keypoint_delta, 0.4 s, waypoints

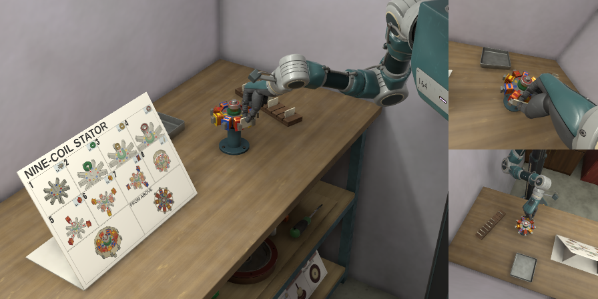R 55 924 1553, -29 96 -6, -45 -7 89, 0, tips 15 40 124, 17 53 126, 7 45 64, -10 42 58, -21 41 52. Base. Camera 1858, -1 55 83, 100 1 0

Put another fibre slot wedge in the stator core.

R500496500503500495499499503t500497500i500503500m500500500r500499500l500500500 B500500500
